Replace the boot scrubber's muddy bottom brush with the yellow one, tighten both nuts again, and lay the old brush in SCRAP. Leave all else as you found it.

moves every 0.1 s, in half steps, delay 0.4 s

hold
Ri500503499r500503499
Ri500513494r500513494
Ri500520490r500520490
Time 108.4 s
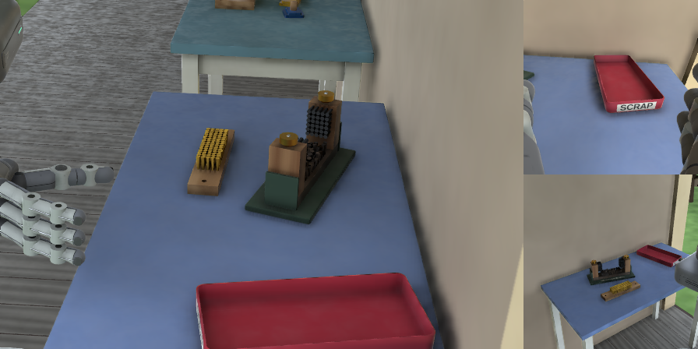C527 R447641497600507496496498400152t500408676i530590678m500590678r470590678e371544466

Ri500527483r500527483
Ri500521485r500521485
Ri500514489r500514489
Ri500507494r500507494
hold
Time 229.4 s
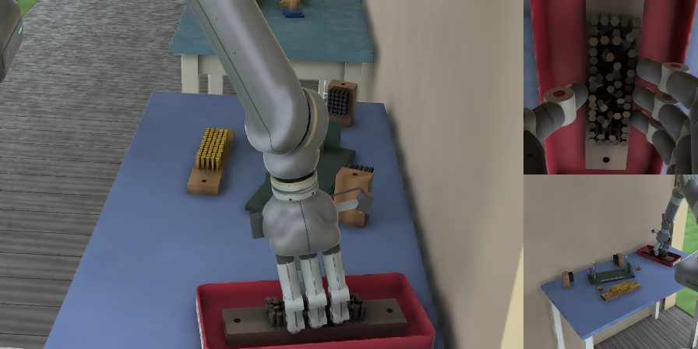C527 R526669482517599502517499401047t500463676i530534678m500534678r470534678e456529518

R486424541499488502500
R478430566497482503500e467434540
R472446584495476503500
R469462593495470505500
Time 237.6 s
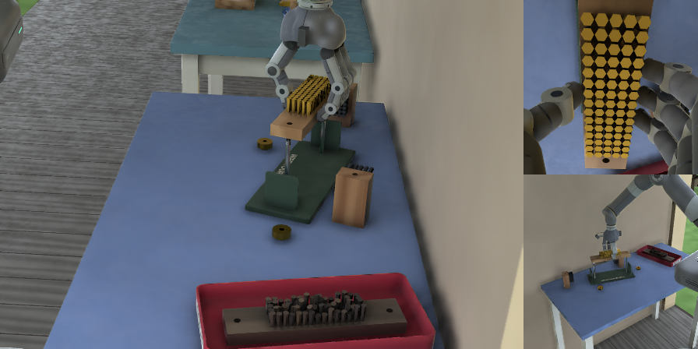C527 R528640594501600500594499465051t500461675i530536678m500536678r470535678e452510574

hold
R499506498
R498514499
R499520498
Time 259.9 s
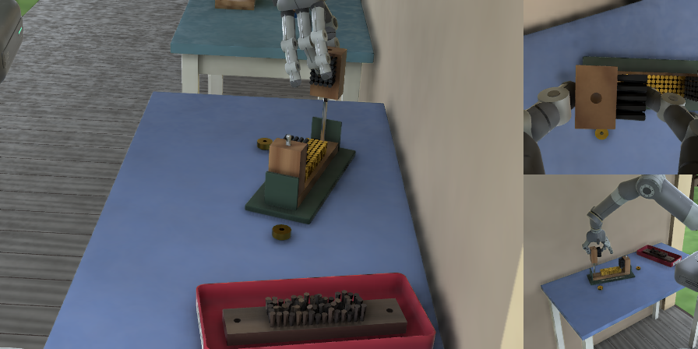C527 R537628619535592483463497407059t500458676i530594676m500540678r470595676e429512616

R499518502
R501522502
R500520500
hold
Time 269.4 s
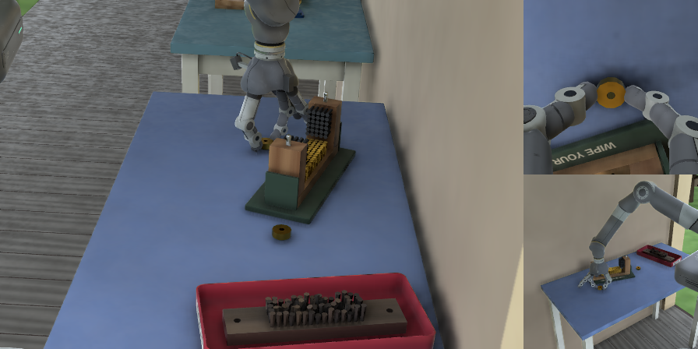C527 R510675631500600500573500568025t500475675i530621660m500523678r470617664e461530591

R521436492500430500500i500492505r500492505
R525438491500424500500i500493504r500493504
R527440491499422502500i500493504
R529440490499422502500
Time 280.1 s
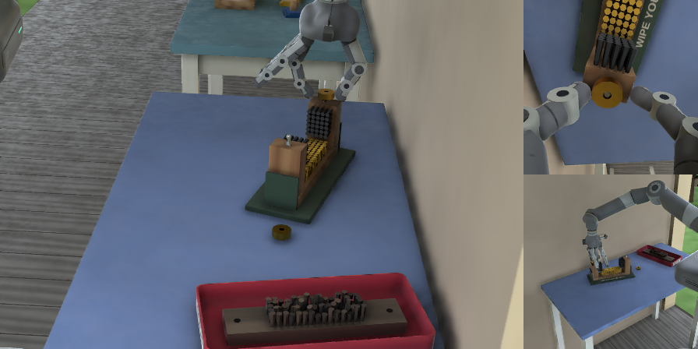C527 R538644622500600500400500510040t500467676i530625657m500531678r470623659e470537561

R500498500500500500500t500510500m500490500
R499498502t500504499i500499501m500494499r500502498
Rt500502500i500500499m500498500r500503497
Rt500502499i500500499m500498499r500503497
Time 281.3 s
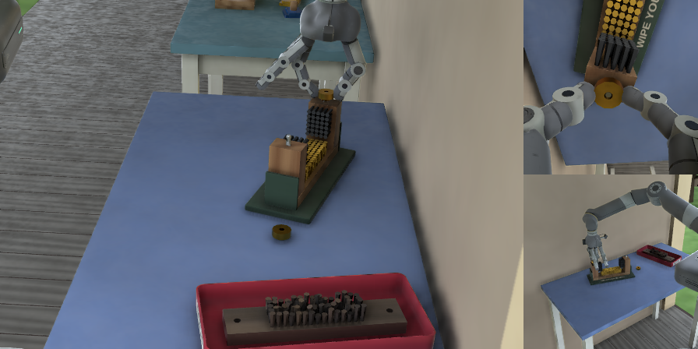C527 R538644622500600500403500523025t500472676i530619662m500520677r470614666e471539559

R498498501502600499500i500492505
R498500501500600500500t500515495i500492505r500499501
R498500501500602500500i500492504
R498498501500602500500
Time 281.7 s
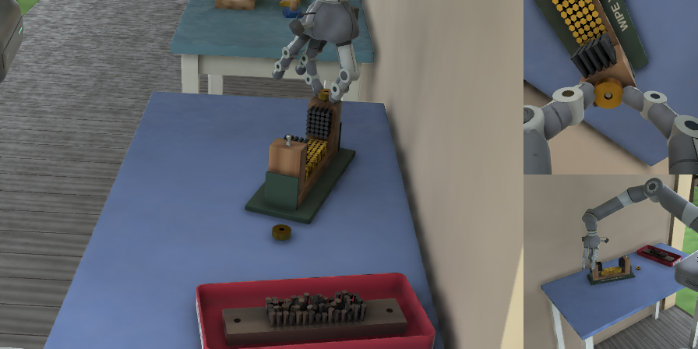C527 R538644622500600500445500583025t500473676i530609669m500520677r470608670e468533567

R498498501501600502500i500496502r500501499
R498500501501602502500i500496501r500501499
R498500501500604500500
R498498501500606500500m500481493r500497502
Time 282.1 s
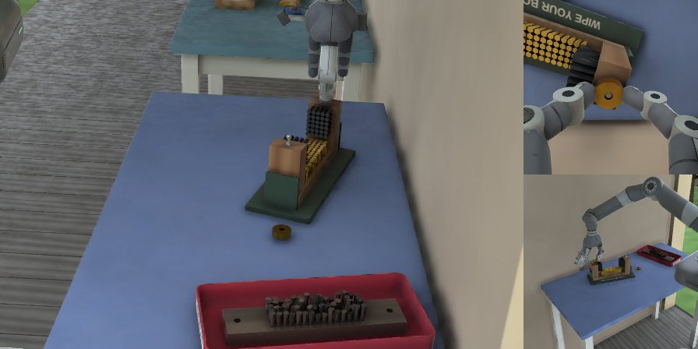C527 R539644622501600500519500598025t500473676i530599674m500521677r470607671e466530571

R498498501500606500500
R499500502500606500500
R497500503500604500500
R496498501500604500500r500500499
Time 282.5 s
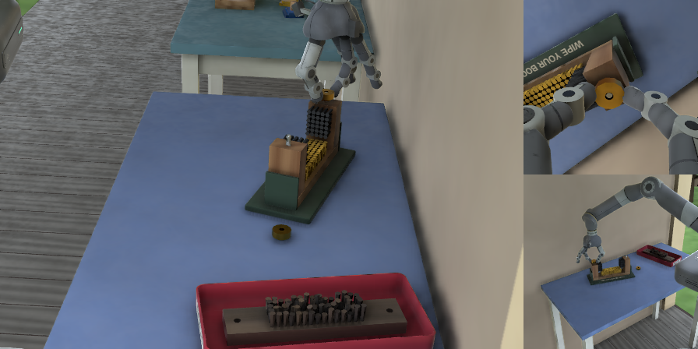C527 R539644622500600500583500556025t500473676i530594676m500521677r470607670e465529576

R499498502500606500500
R499500502500606500500r500499500e491496521
R498498501500606500500r500495503
R498498501500606500500r500493503
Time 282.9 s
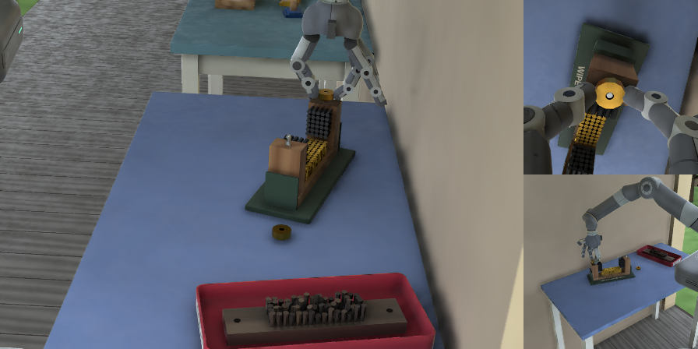C527 R539644622500600500598500480025t500474675i530594676m500522677r470604673e462527582

R499500502500606500500
R497500503500604500500
R496500501500604500500r500497501
R499500502500606500500
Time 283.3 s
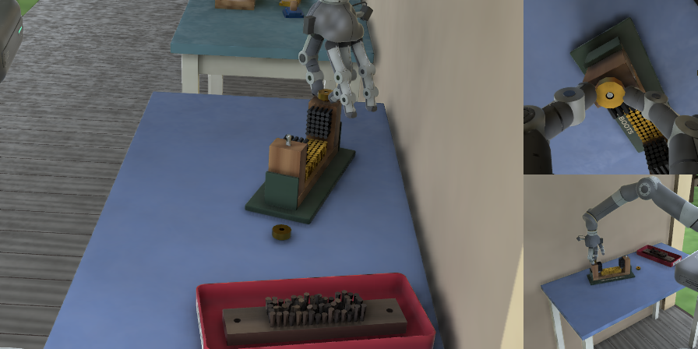C527 R539644621500600500552500415024t500474675i530594676m500522677r470601674e460526587

R499500502500604500500
R496498501500604500500
R496500501500604500500e486502526
R498500501500576500500
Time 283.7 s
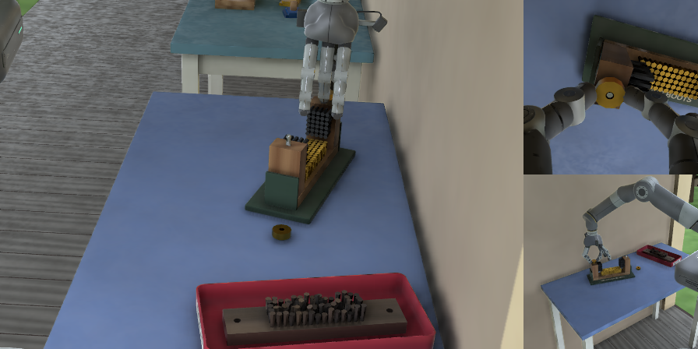C527 R538644622500600500474500403024t500474675i530594676m500522677r470595676e457526594

R498498501500534500500
hold
hold
Rt500510497m500486495
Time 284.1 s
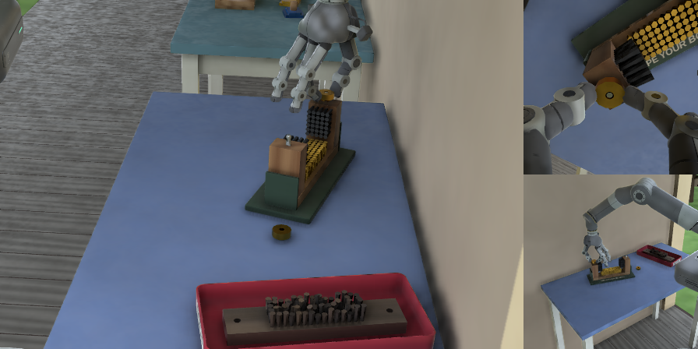C527 R538644622500600500414500449024t500474676i530594676m500522677r470594676e455527600

Rt500503499m500496499
Rt500499500m500501500
R498500501500490500500t500498500m500502500
R498500501500452500500t500497500m500503500
R500500500500412500500t500496500i500502499m500505500r500502499
R501500496499394498500t500496500i500516492m500506501r500514493
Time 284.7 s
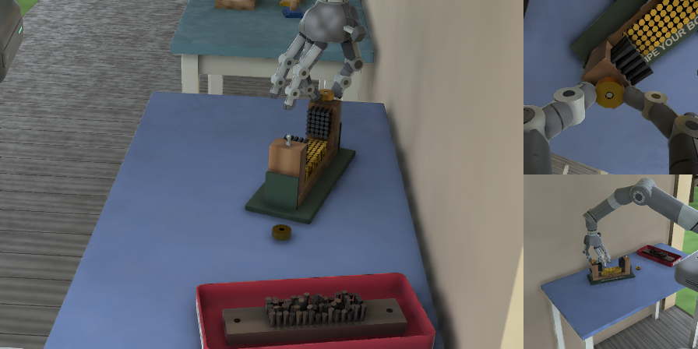C527 R538644622500600500410500457025t500473676i530594676m500522677r470594676e454527602

R503500497500390500500i500519490r500520489
R502498499500390500500t500499500i500521487
R502500499502390499500i500516489m500502500r500515489e517498461
R500500500502392499500i500511492r500512491
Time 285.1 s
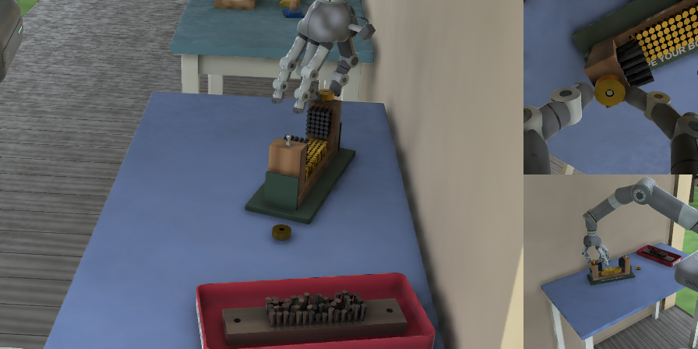C527 R538644622500600500431500428033t500469676i530594676m500525677r470595676e455526599

R501498498500392500500i500506495r500509493
R500498500500392500500
R501500502501394502500r500501499
R500502500500396500500i500502498r500502498
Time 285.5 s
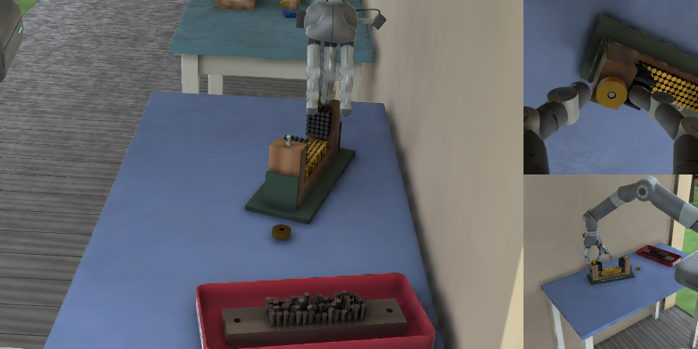C527 R538644622500600500509500400039t500467676i530618662m500530678r470615665e458525592

R502500499500396500500i500503497
R501498502500396500500
R501500502500398500500
R500500500500398500500e513510472
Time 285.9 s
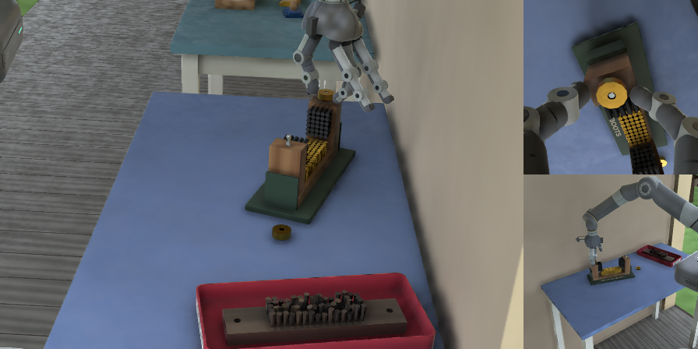C527 R538644622500600500580500439040t500467676i530622659m500531678r470623659e461526585

R498500501500396500500
R498500501500396500500
R499500502500396500500
R500500500500396500500
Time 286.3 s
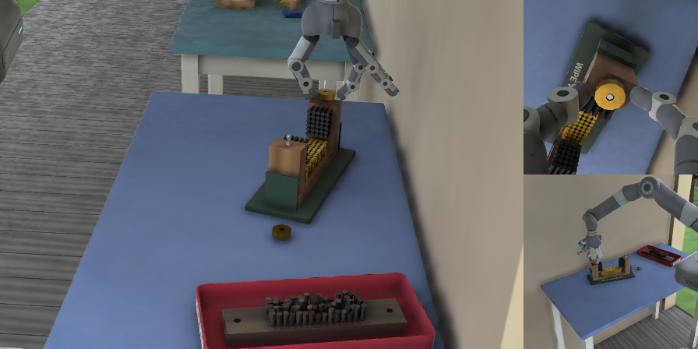C527 R539644622500600500599500515040t500467676i530622659m500531678r470623659e463527580

R500500500500398500500
R498500499500400500500
R498500501500400500500e510512475
R498500501498400501500
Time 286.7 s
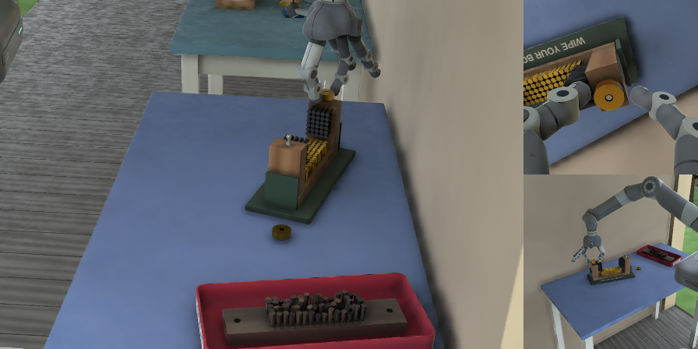C527 R538644622500600500558500582040t500467676i530622659m500531678r470623659e465529575

R500500500500402500500e509514479
R498500501500400500500
R499500498500400500500
R499500498500402500500e510518475
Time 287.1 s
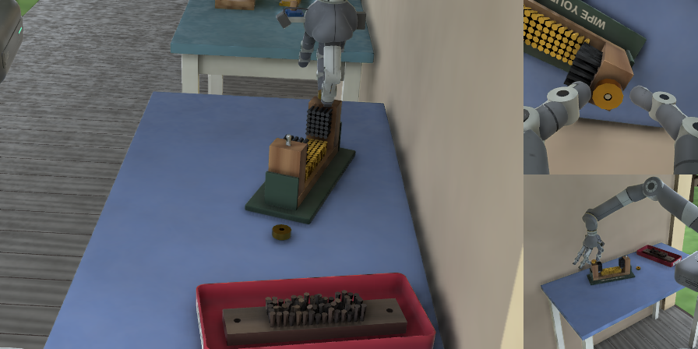C527 R538644622500600500483500599040t500467676i530622659m500531678r470623659e467531570

R498502499500402500500e517538454
R499502498500420500500e517542454
R502498499500460500500
R501498502
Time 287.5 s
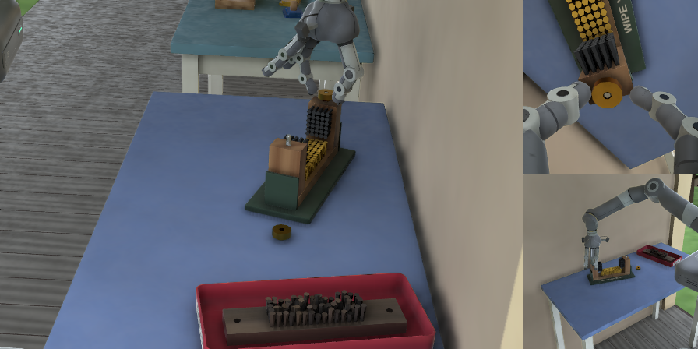C527 R538644622500600500419500559040t500467676i530622659m500531678r470623659e468533566

hold
hold
R501500498500500500500t500505500i500503497m500493500r500502498
Rm500490500
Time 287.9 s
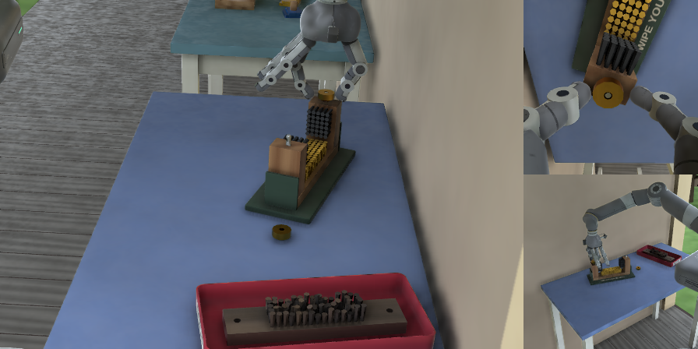C527 R538644622500600500400500507040t500467676i530622659m500531678r470623659e471540558

Rt500505500m500495500
Rt500501500i500503497m500495500
Rt500504499i500502498m500495498r500502498
R500500500500502500500t500510497i500499501m500487495r500498501
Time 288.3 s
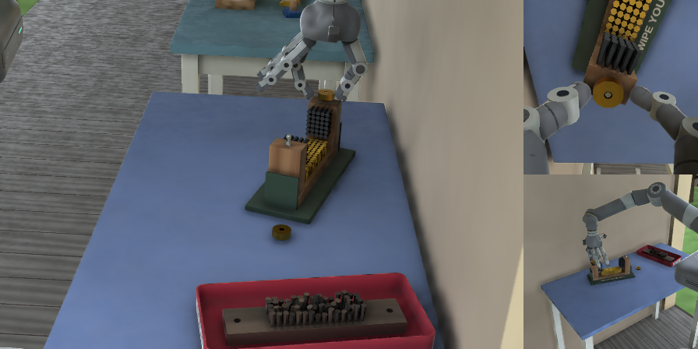C527 R538644622500600500400500507038t500468676i530622659m500529678r470623659e471540558

R500500500500514500500t500515495i500495504m500480492r500494505
R500500500500532500500t500515495i500493506r500493506
R498500501500562500500t500515495i500492506m500479492r500494504e492478523
R498498501500590500500i500493505r500495503e481456546
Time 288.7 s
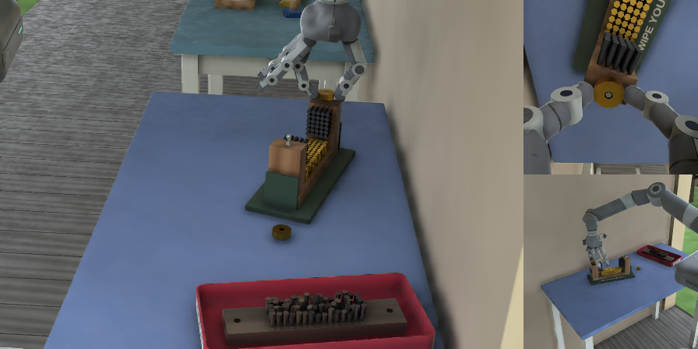C527 R538644622500600500400500507029t500471676i530621661m500523678r470622660e471540558

R498498501500600500500i500495503r500495503
R500498500500600500500r500492505
R500498500500600500500i500501499r500492505
R498498501500600500500
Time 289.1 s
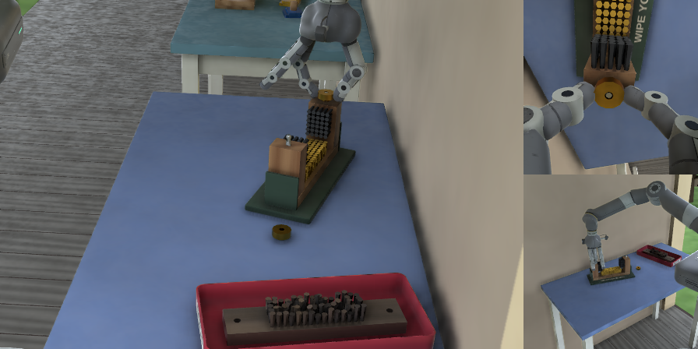C527 R538644622500600500409500541026t500472676i530611668m500522677r470611668e470538561

R498498501500600500500
R498498501500600500500r500497501
R498498501500600500500
R498498501500600500500r500497501
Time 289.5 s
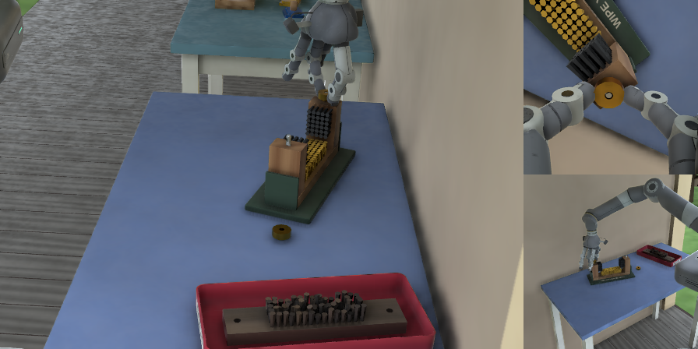C527 R539644622500600500463500593026t500472676i530603673m500522677r470603673e468533567

R498498501500600500500r500496502
R498498501500602500500
R498498501500604500500r500496501
R498498501500604500500e494494516
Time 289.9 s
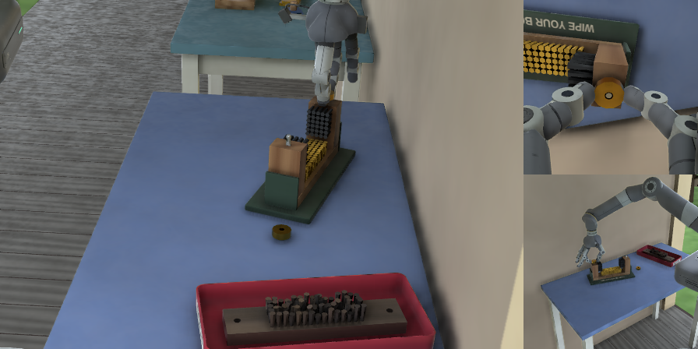C527 R539644622500600500538500592026t500472676i530603674m500522677r470600674e466530571

R498498501502604499500
R496498501502606499500
R497498503500606500500
R499498502500604500500
